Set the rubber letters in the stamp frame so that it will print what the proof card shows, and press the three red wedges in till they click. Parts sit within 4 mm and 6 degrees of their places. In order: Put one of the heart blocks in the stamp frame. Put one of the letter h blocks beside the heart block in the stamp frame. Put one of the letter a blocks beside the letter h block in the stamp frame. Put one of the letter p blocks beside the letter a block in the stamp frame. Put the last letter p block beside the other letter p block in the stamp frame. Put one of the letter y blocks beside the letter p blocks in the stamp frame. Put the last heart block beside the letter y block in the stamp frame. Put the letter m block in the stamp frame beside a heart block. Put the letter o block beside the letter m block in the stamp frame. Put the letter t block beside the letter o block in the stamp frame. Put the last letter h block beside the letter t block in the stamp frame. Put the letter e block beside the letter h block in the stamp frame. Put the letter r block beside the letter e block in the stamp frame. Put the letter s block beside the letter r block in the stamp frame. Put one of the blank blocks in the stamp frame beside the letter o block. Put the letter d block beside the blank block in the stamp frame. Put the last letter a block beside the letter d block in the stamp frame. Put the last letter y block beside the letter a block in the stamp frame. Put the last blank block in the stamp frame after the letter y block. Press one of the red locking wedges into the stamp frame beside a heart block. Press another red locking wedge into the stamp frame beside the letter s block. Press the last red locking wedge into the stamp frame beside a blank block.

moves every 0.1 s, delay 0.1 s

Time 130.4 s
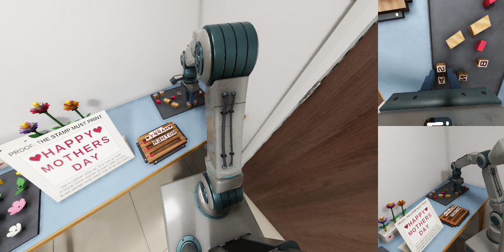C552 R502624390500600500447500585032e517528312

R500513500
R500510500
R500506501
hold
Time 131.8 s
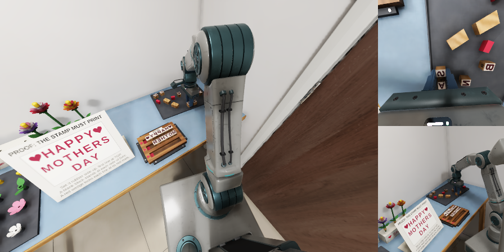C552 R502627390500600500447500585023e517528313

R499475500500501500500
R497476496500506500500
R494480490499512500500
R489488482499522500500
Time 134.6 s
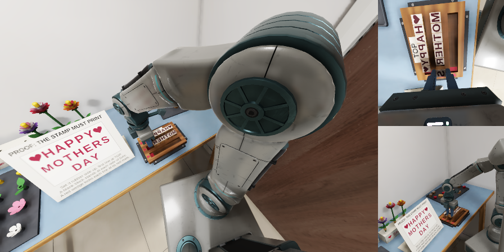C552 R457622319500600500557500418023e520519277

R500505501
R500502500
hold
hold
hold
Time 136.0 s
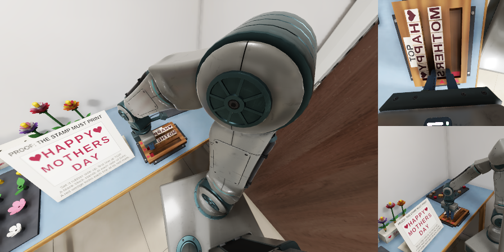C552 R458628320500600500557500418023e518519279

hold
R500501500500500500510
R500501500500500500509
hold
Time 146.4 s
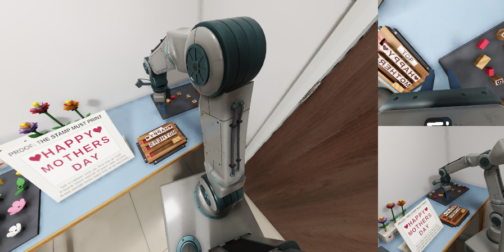C552 R466618372500600499505501600032e509527307

R471500563501526500500
R471500562500525500500
R473501558500524501500
R478505547501520501500
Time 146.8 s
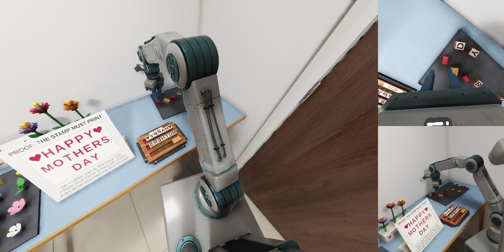C552 R455618397501600499541501591032e498541327

R484508534501514500500
R491510519501508500500
R496509510501504500500
R499506503
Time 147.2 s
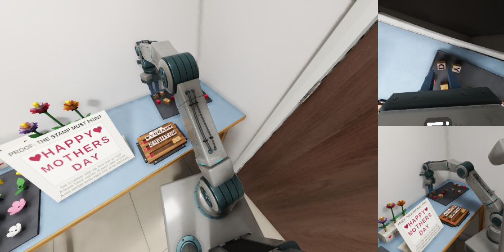C552 R449621409500600500556500583032e493550334

R499504501
hold
hold
hold
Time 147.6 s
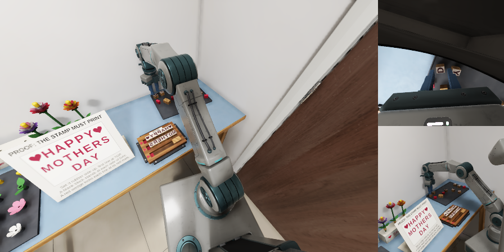C552 R449623410500600500557499582032e492550335

R499505499500499501500
R499511499500497501500
R499514499
R499512500
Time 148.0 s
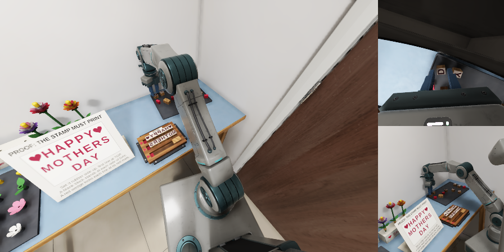C552 R448626409499600500555500584032e493550335

R500509500
R500506500
R500503500
hold
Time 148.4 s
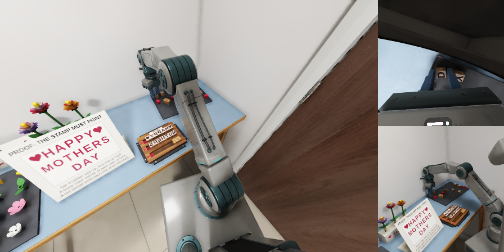C552 R448629409499600500555500584032e492551335

hold
R501500500500500500468
hold
hold
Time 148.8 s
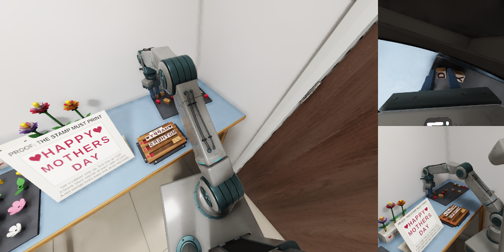C552 R448629409500600500555500584023e492551335

R500499500
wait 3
R500494500
R500487500
R500479500
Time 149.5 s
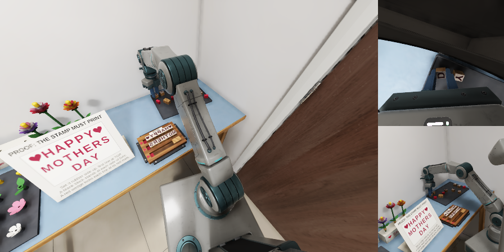C552 R448626410499600500555500584023e493550335

R500476498
R503476492500497499500
R506479482500493499500
R512487468500487500500
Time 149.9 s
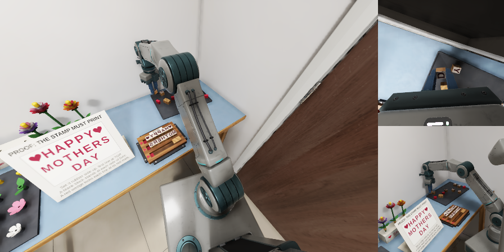C552 R449617406500600501551499586023e494546331

R517494455499483500500
R521499443499479500500
R522499437500476500500
R524499434500474500500
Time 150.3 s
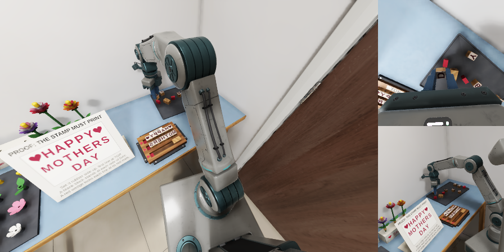C552 R457616385500600500525500597023e504532315

R524499434500474500500
R524500434499474500500
R524500433499474499500
R524500433499475499500
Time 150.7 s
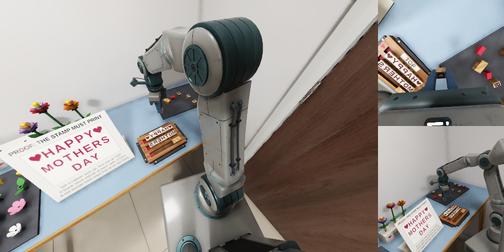C552 R466616359500600501489499599023e515522294

R523500434500475500500
R523499436499475500500
R522499439499476500500
R518501450499481500500
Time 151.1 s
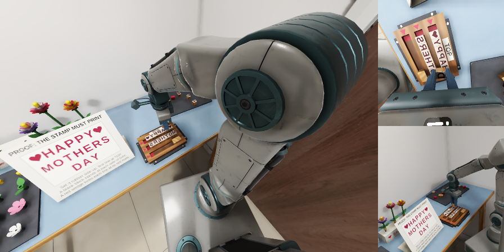C552 R476616333500600501456499590023e525519271

R512504464499486500500
R506508480499492499500
R503512490499496499500
R501514497
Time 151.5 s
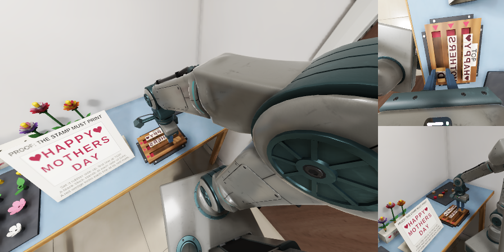C552 R479619322500600500444500583023e529519263

R500513499
R500509500
R500505500
hold
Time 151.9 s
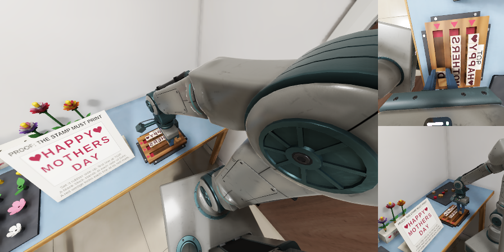C552 R479623322500600500443501582023e528519265

hold
hold
R501502501
R501505501
R501508501
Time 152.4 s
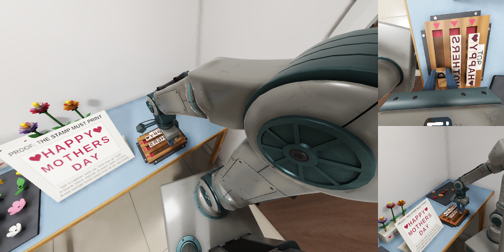C552 R480624322500600500443500582023e528519266

R501509501
R501508501501500501500
R501506501
R501503501
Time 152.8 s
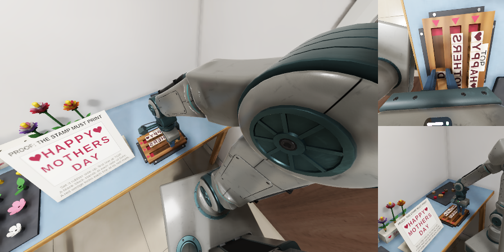C552 R480628323499600500443499582023e527519267

hold
hold
R501501500500500499510
R500501500500500499509
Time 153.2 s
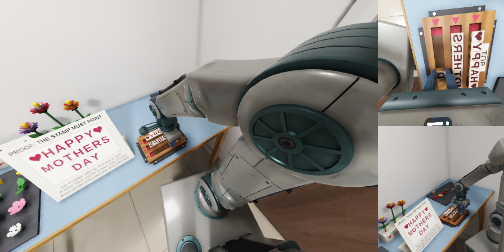C552 R480628323500600500443500582033e527519268

R500500500
hold
hold
hold
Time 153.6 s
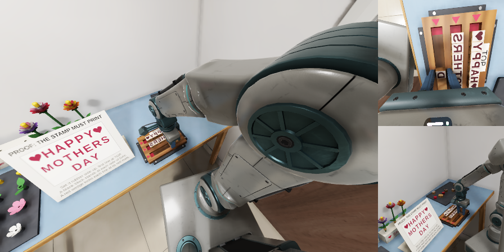C552 R480628323500600500443500582032e527519268

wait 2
R500494500
R501487501
R503479508500505501500
R507476517500511501500
R512481531500520500500
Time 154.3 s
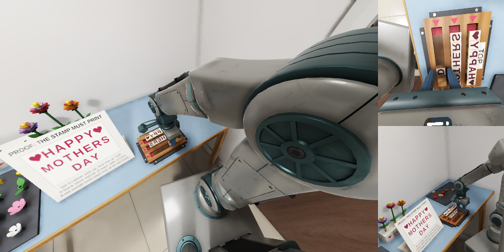C552 R481622325500600500447499585032e528519265

R517489544499528499500
R522496555499535500500
R525499561500539500500
R526500563501541500500
